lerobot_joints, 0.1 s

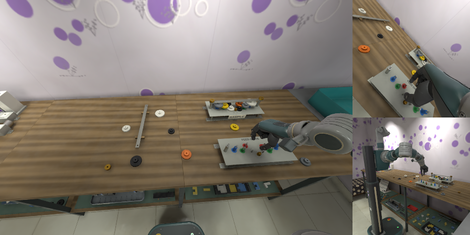R joints 56 109 -68 133 80 -39 17, 371 -343 154, 0 0 -100, 97 25 0, 17, tips 15 24 125, 15 69 125, 7 44 74, -10 40 66, -22 39 60. Torso joints 673. Base. Camera 128 -11 593, 67 -5 -74, -7 -100 0
{"j1.pos": 56.1, "j2.pos": 109.4, "j3.pos": -68.4, "j4.pos": 132.5, "j5.pos": 80.2, "j6.pos": -38.7, "j7.pos": 16.6, "grip.pos": 18, "thumb_x.pos": 14.5, "thumb_y.pos": 24.4, "thumb_z.pos": 124.7, "index_x.pos": 15.1, "index_y.pos": 69.1, "index_z.pos": 125.3, "middle_x.pos": 6.5, "middle_y.pos": 43.9, "middle_z.pos": 74.1, "ring_x.pos": -10.0, "ring_y.pos": 40.1, "ring_z.pos": 66.2, "little_x.pos": -21.7, "little_y.pos": 38.7, "little_z.pos": 59.9, "t1.pos": 673.2, "forward.pos": 0.0, "left.pos": 0.0, "turn_left.pos": 0.0}

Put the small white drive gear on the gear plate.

{"j1.pos": 55.2, "j2.pos": 99.1, "j3.pos": -65.7, "j4.pos": 136.0, "j5.pos": 66.1, "j6.pos": -46.3, "j7.pos": 33.6, "grip.pos": 18, "thumb_x.pos": 14.7, "thumb_y.pos": 24.3, "thumb_z.pos": 124.7, "index_x.pos": 14.9, "index_y.pos": 69.3, "index_z.pos": 125.3, "middle_x.pos": 6.5, "middle_y.pos": 43.8, "middle_z.pos": 74.1, "ring_x.pos": -10.1, "ring_y.pos": 40.3, "ring_z.pos": 65.9, "little_x.pos": -21.5, "little_y.pos": 38.6, "little_z.pos": 60.0, "t1.pos": 673.2, "forward.pos": 0.0, "left.pos": -0.2, "turn_left.pos": 0.0}
